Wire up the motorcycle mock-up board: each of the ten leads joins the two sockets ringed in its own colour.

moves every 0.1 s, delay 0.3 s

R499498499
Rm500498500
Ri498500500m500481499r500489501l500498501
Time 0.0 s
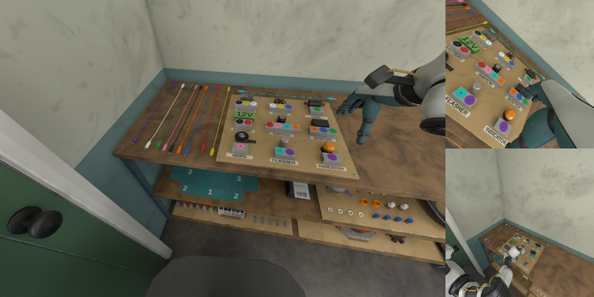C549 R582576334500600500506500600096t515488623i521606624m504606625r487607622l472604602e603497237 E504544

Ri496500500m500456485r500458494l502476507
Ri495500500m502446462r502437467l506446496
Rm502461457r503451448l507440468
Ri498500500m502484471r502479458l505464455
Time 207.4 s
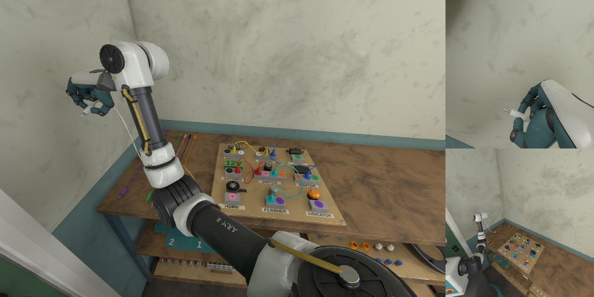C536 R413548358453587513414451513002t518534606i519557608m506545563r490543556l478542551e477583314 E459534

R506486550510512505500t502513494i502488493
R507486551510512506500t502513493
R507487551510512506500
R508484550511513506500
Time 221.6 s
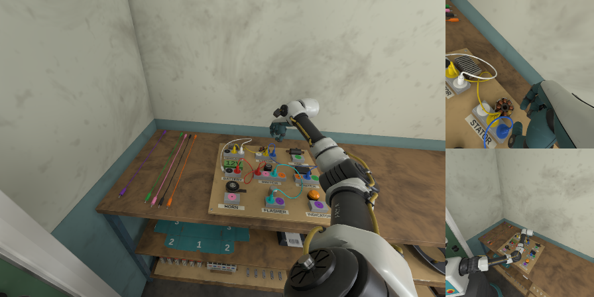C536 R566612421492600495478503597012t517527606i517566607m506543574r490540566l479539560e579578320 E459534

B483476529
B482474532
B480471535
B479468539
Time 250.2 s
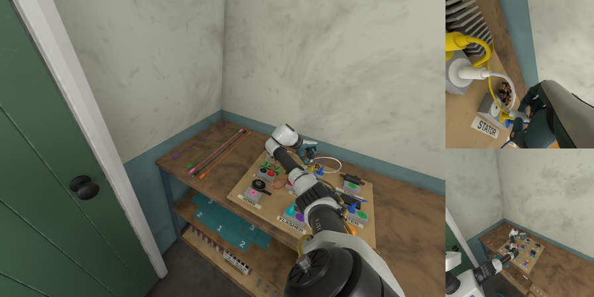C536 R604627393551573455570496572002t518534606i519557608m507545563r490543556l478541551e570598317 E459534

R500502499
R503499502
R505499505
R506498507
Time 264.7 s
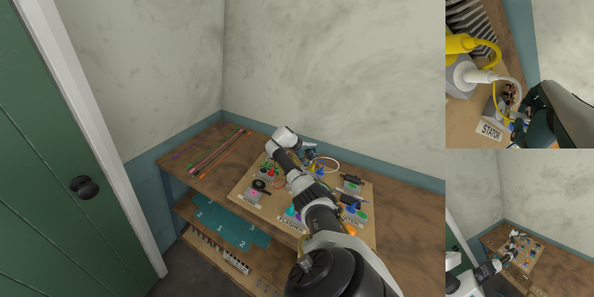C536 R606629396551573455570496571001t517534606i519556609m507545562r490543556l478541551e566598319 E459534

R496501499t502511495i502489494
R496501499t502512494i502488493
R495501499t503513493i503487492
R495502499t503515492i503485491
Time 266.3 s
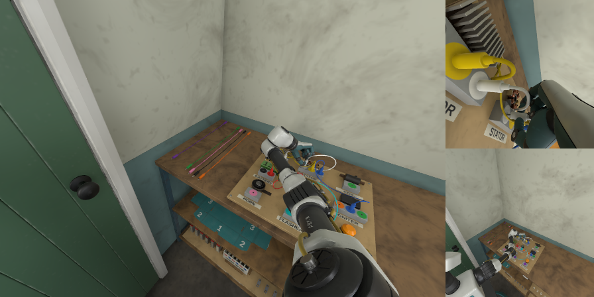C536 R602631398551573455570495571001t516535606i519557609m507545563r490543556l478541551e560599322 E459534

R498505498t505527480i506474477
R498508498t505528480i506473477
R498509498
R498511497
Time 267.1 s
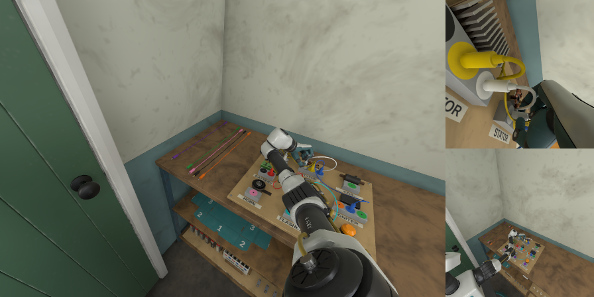C536 R603633398551573455570494571000t515536605i518558609m507545563r490543556l479541551e559600322 E459534

R499514499
R498514498
R499514498
hold
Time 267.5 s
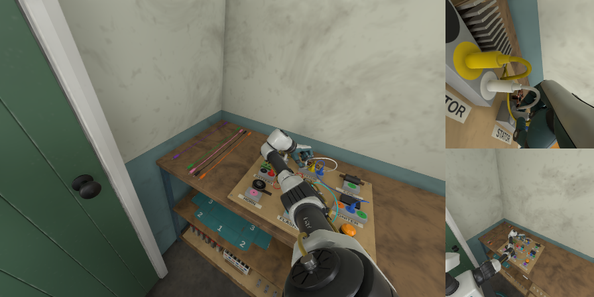C536 R603634399552573456570494571000t514537605i518558609m507545563r490543556l479541551e559600323 E459534

hold
R500507498
R500501498
R500497498
R500494498
R500497498
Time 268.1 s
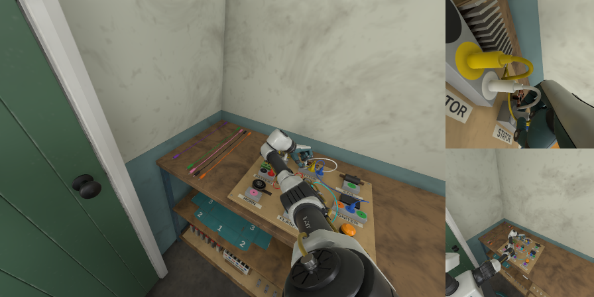C536 R603634399551574456570494571000t514537605i518558609m507545563r490543556l479541551e559600323 E459534

R500501498
hold
hold
hold
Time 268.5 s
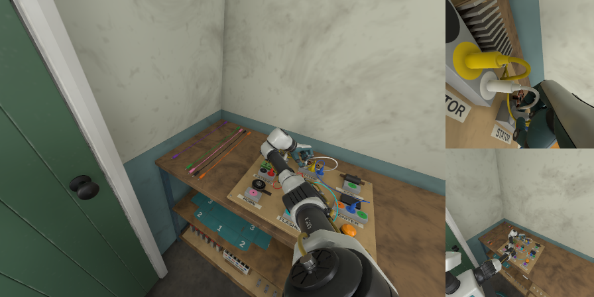C536 R602633398551573455570495571000t515537605i518558609m507545563r490543556l479541551e559600321 E459534

Rt507526481
Rt505518490i504480485m500500502r500499502l500500501
R499499499t502498498i500500495m500499507r500496504l500499503
R498498499t501486502i498515498m500500508r500498508l500499505
R495492501t501482502i497518499r500499507l500499504
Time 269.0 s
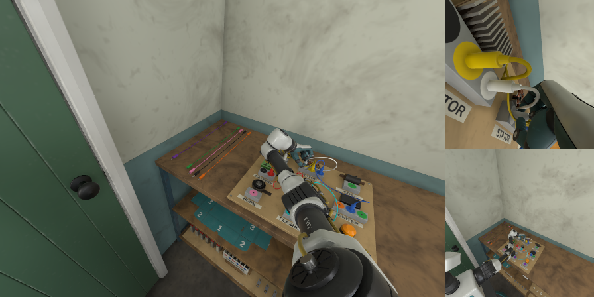C536 R602633398551573455570495571000t515537605i518558609m507545564r490543557l478541551e559600322 E459534

R493485503t501485501i498516501m499501505r500500506
R491474506i499505500m499499504l500500502
R490467506t500498499
R491460506m500499501l500500502
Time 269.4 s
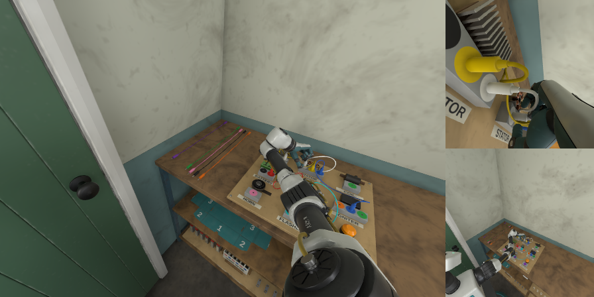C536 R601631399551573455570496571025t516520607i516575607m506545572r490540565l478540556e557599322 E459534

R493458504
R495458502
R497462500l501499501
R498475499
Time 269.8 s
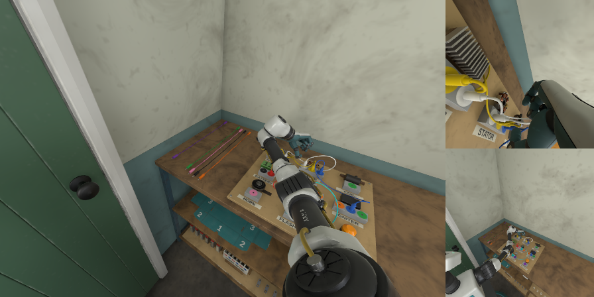C536 R597616402551573455570496571027t516518606i516575607m506543575r490540566l478540559e553593327 E459534

hold
R500498498
hold
hold
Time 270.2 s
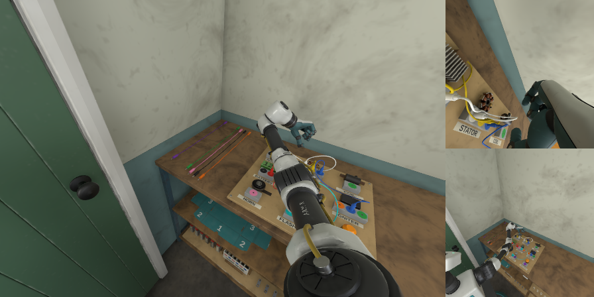C536 R596606403551573455570496571027t516518606i516575607m506543574r490540567l479539559e552589330 E459534

hold
B500501497
B501504487
B503508472
B505512458
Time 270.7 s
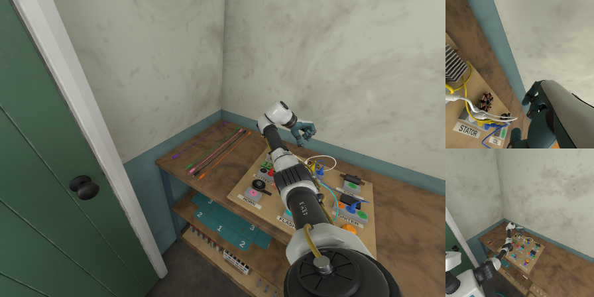C536 R596606403551573455570496571027t516518606i516575607m506543574r490540567l479539559e552589329 E459534

B506514447
B507517437
B508519431
B508519429
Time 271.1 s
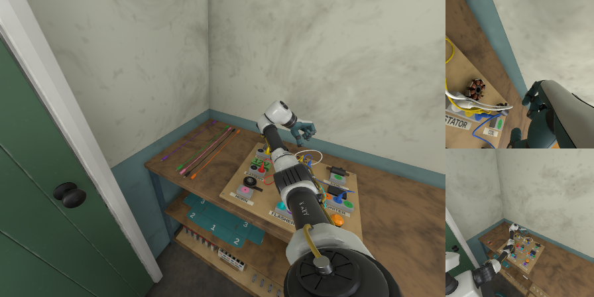C536 R596606403551573455570496571027t516518606i516575607m506543574r490540567l479539559e550590331 E459534

B508519428
B507519431
B506517438
B506514447
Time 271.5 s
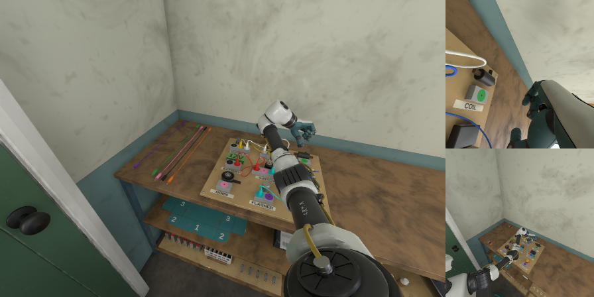C536 R596606403551573455570496571027t516518606i516575607m506543574r490540567l479539559e552589330 E459534

B505511460
B503508472
B501503487
hold
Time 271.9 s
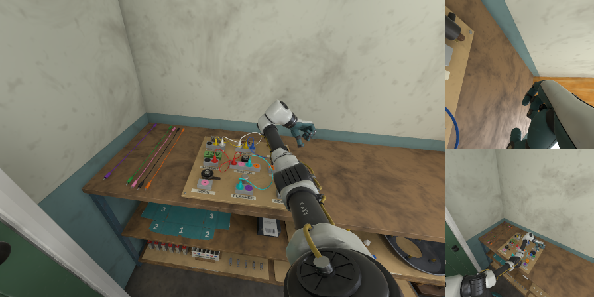C536 R596606403551573455570496571027t516518606i516575607m506543574r490540567l479539559e552589330 E459534

hold
hold
hold
R476500503498494505500t499497502i499504502
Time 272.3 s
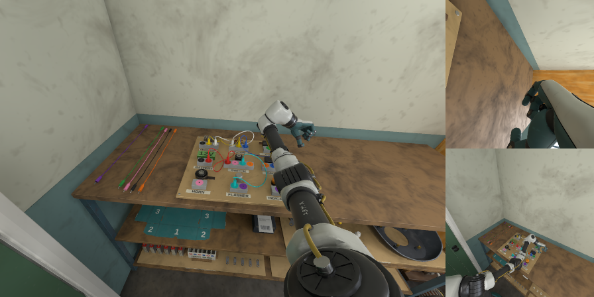C536 R596606403551573455570496571027t516518606i516575607m506543574r490540567l479539559e552589329 E459534

R454503508495488509500t499492510i499510513
R443503511494485511500t499489514
R444502509494485511500i500507508
R445502507494485511500
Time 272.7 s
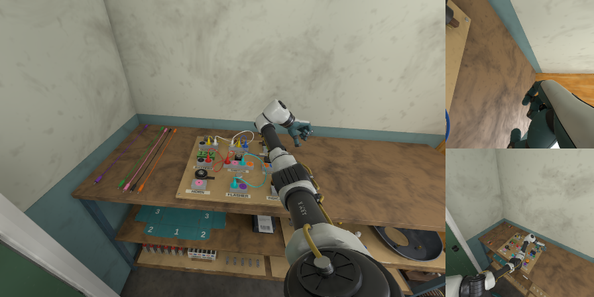C536 R584607406550575457561505579036t515513613i515584617m506543574r490540567l479539559e547590330 E459534

R444502506494485512500t499499501i500501501
R444500504494485511500t500499500
R444500502494484511500
R444500501495484511500
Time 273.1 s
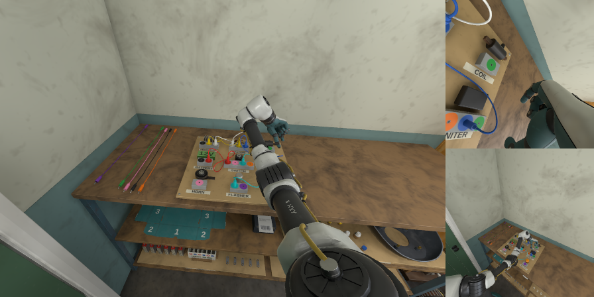C536 R563609410546579460543519588044t515507621i515588621m506543574r490540567l479539559e536590332 E459534

R444499500495484510500
R443498498495484510500
R444498496495484510500
R445498494495484510500
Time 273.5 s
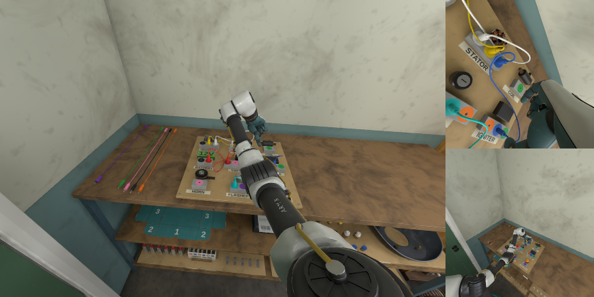C536 R539610411543583464518531593045t515506620i515587621m506543574r490540567l479539559e525589333 E459534

R444498493495483510500
R444498491495483510500
R445498490495484509500
R445499488495483509500
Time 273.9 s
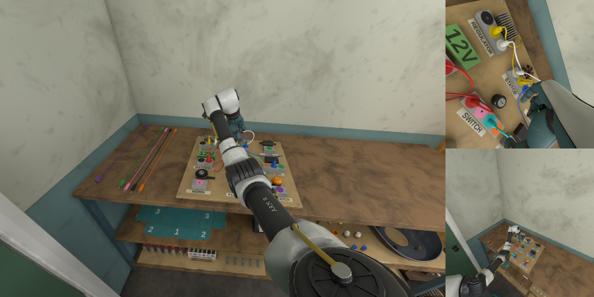C536 R512610410539586468486540591045t515506620i515587621m506543574r490540567l479539559e514587332 E459534

R446499486496483509500
R447501484496483509500
R447501483496483509500
R448503480495483509500
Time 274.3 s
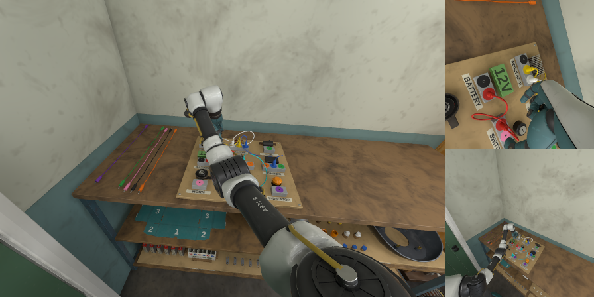C536 R491610406536589471462542582045t515506620i515587621m506543574r490540567l479539559e504584330 E459534

R450505478495483508500
R451508476495483508500
R451510475495483508500
R453513472495483508500
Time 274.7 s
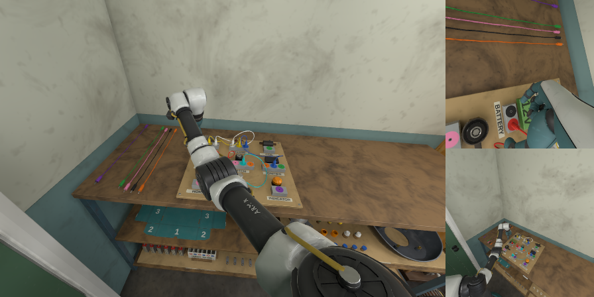C536 R466613397532591474435541564045t515506620i515587621m506543574r490540567l479539559e495583326 E459534

R454514470495483508500
R457516468495483508500
R459516468495483508500
R462516466495482508500
